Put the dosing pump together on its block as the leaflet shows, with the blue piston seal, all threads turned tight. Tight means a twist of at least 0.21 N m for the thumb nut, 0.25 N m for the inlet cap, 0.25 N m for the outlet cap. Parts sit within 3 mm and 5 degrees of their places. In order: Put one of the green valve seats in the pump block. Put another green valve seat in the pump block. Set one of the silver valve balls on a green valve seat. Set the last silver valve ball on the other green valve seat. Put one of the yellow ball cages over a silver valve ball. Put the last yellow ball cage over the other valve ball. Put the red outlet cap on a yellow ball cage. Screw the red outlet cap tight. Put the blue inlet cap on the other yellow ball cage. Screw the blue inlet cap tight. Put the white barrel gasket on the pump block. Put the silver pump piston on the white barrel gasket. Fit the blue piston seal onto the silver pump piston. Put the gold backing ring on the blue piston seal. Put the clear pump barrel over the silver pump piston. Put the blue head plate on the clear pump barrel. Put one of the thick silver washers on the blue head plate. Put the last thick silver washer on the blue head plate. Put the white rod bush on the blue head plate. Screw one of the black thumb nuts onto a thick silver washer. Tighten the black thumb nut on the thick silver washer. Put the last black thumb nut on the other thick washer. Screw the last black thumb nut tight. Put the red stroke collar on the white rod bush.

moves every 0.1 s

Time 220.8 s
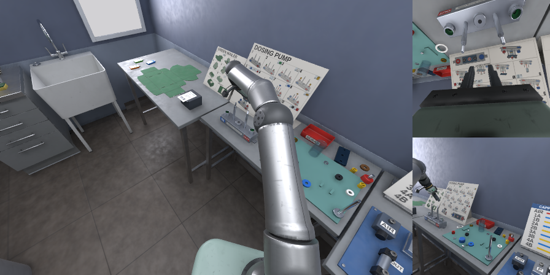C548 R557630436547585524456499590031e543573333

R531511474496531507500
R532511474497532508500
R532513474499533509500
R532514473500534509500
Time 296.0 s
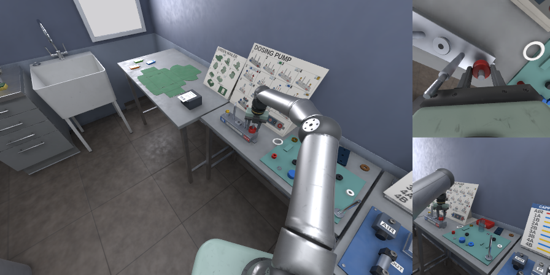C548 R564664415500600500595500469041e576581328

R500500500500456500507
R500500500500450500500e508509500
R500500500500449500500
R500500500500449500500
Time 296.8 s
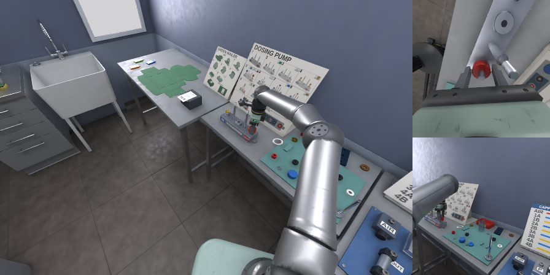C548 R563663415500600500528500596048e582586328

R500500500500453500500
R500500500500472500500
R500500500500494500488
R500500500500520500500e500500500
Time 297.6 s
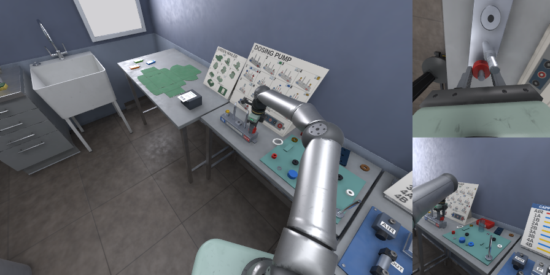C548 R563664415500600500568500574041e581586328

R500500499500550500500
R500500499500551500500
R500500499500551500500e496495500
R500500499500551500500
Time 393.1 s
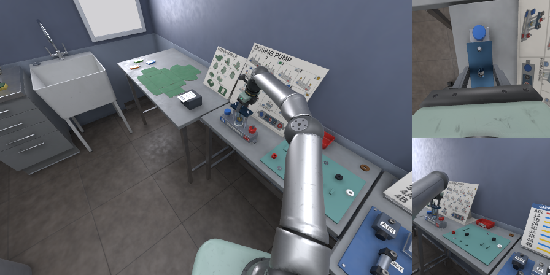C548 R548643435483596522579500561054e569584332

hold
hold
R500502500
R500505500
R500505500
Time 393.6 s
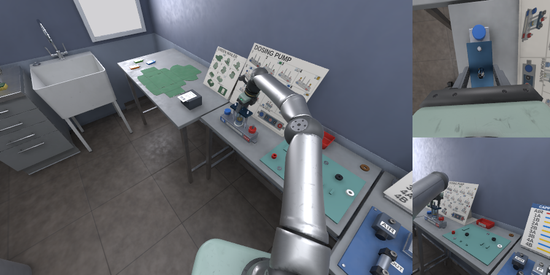C548 R548644435483596522579500561054e569585333

R500503500500499500510
R500502500500499500506
R500501500500500500500
hold
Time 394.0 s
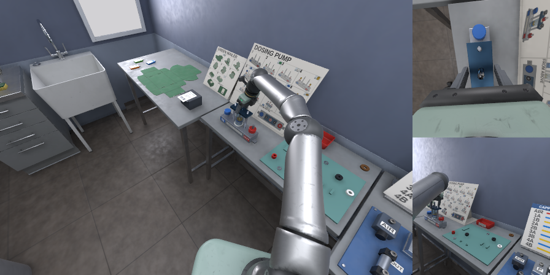C548 R548645435483596522579500562060e569585333

hold
hold
R500492500
R501484499
R503476494
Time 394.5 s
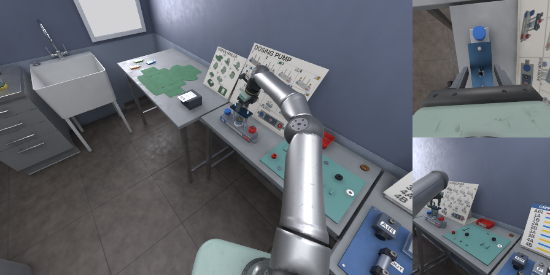C548 R548640435483596522579500562060e569584332

R507473487
R516481473499500500500
R523493461498499499476
R528504454498498499500e542472464
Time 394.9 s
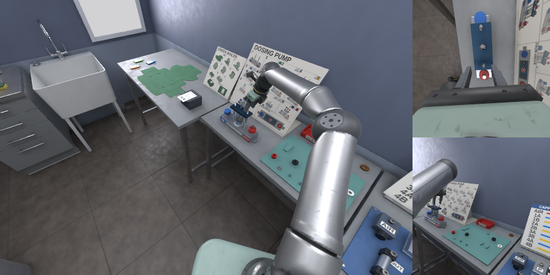C548 R554634424484597521578500562045e579571323

R527512452498498499500e539477463
R528517452498499498500e533481464
R527519453497499498500
R527522454497498499500
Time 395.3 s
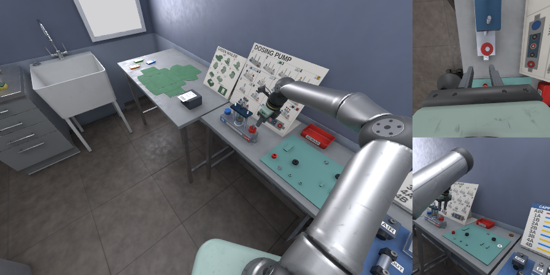C548 R567640403486597518577499564036e595562307

R527524455497498498500
R526525455497498498500
R525526456497498498500
R525529457497498498500e518498475
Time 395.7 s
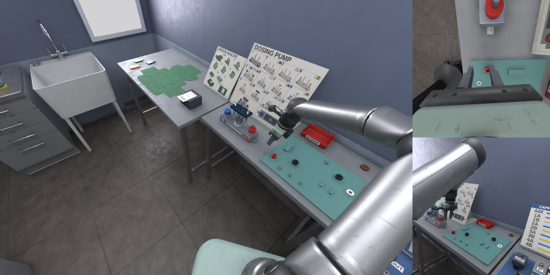C548 R580653380489599513575500566036e603557294

R524530459
R523532461498499499500
R520533465498499499500
R513529477499499499500
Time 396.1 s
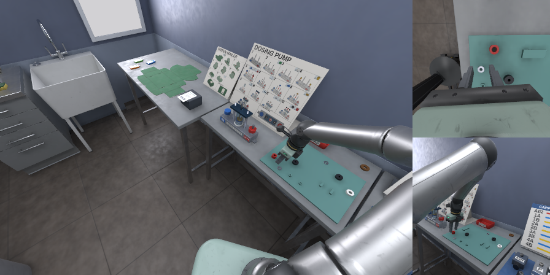C548 R589668364490599511574500568036e609558285

R507523488
R502514496
R501505500
R501501500
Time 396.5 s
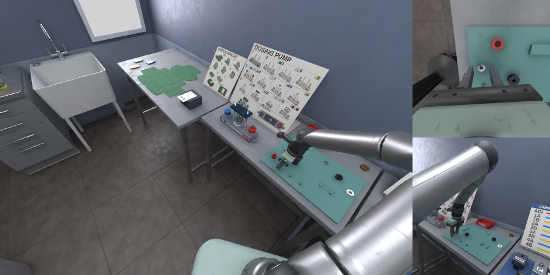C548 R590673362491599511573500568036e611560285

hold
hold
hold
R500505500
R500511500e504508504
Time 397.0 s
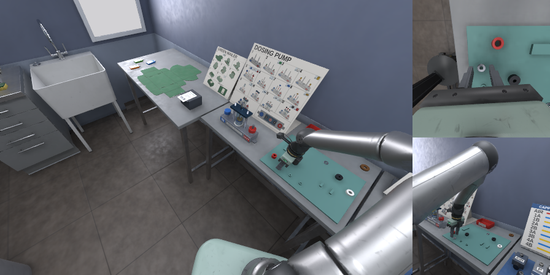C548 R590674362491599510573500568036e611561285

R500512501
R500509501
R499505500
R499503499
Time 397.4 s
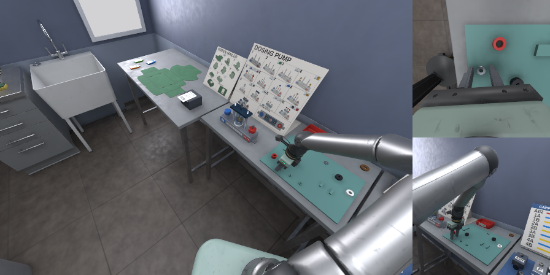C548 R590678362491599511574500568036e612564287

R500502500
R500501500
hold
R500500500500500500481
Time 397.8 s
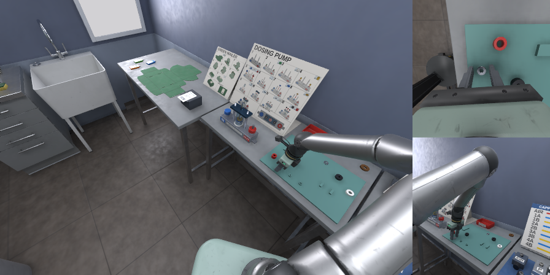C548 R590678362491599511573500568036e612564287

hold
hold
hold
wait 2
R500493500
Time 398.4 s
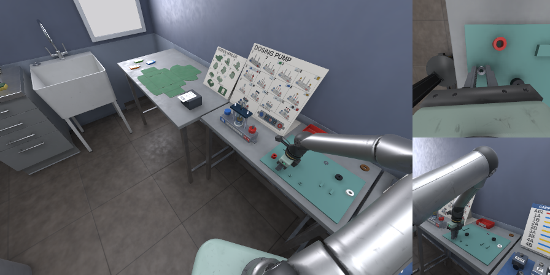C548 R590678362491599511573500568020e612564287

R499484501
R494474510500503500500
R489466521500506500500
R483464531499510500500e483489513
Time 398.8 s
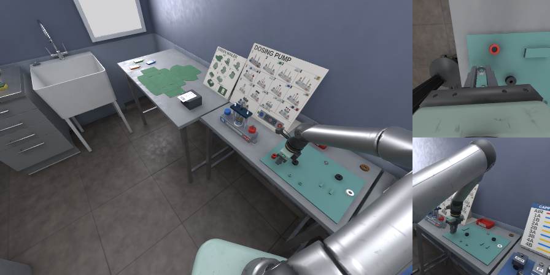C548 R587668367491599511577500564020e608559287

R480465537500514500500e480492519
R478467541500516500500
R477468542500517500500
R477470542500517500500
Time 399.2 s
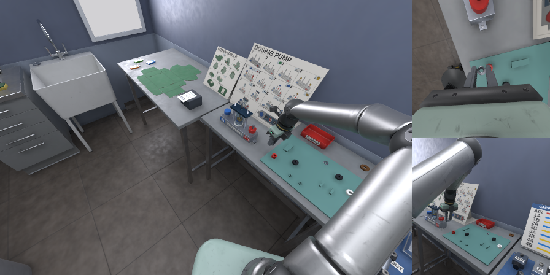C548 R578652384494599512590500544020e598556297

R477471543501518500500
R477473544501518500500
R476474544500517500500e472510531
R476476544500516500500e470515532
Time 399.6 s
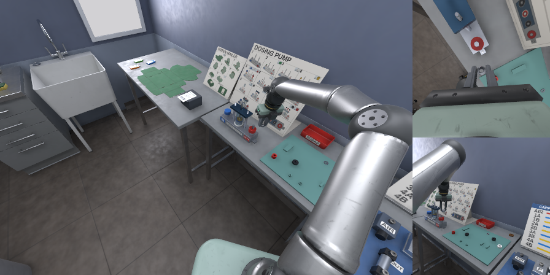C548 R568640404497599513598500519020e585558310

R476478545501515500500e466518533
R476482543501513500500e465523534
R479489539500510499500
R486501528500505499500
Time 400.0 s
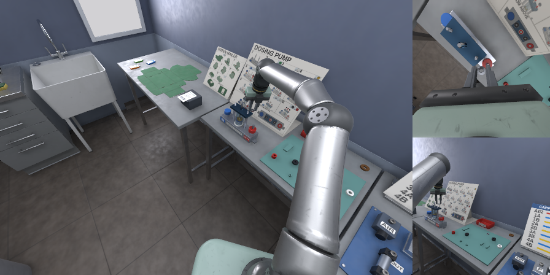C548 R557632423500599513600500499020e570568325

R492510515501502500500
R498509506
hold
hold
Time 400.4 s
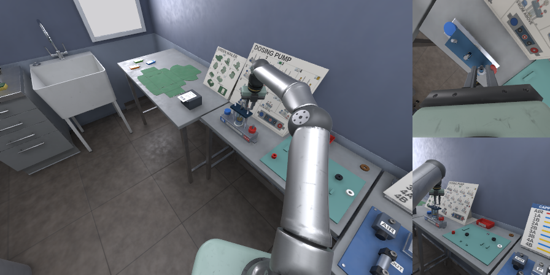C548 R555635427500599514600500497020e566573329

hold
hold
hold
R500503500
R500506500
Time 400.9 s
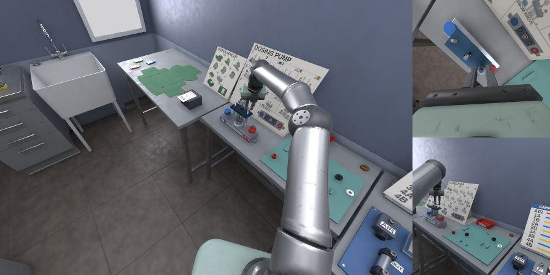C548 R555636427500599514600500497020e566573329

R501506501
R501504500
R500504500
R500503500
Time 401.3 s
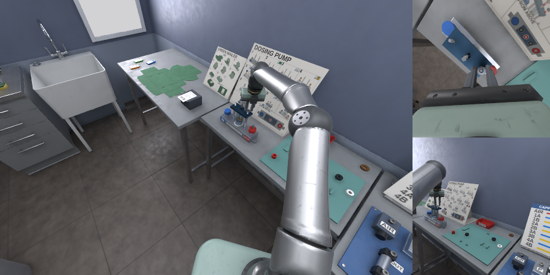C548 R555638427500599514600500497020e567573329

hold
hold
hold
R500505500
R500509500
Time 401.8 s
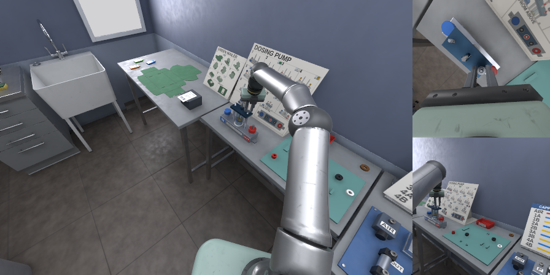C548 R555639427500599514600500497020e567574329

R500509500
R499506500
R500503500
R500502500500500500510
